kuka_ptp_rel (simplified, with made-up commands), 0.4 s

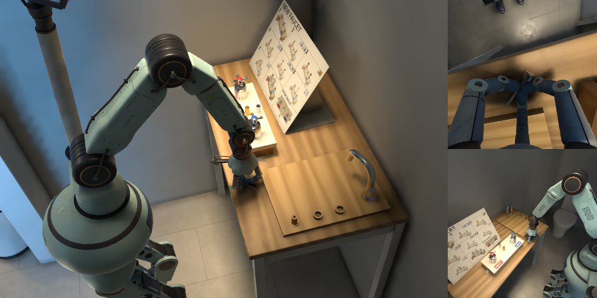R joints 1 32 120 0 22 -41, 402 -5 -1, 0 0 -100, 76 65 0, 3, tips 0 -13 133, 7 4 132, -7 4 132. Torso joints 292. Base. Camera 169 -987 1323, 12 65 -75, 96 -28 -9

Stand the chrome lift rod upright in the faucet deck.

PTP_REL {A1 -0.01, A2 -2.02, A3 0.23, A4 -0.01, A5 1.79, A6 0.02}
GRIP(0.0)
SET_thumb({thumb_x 0.0, thumb_y 1.6, thumb_z -0.5})
SET_index({index_x -1.1, index_y -0.2, index_z 0.4})
SET_middle({middle_x 0.9, middle_y -1.2, middle_z 0.4})
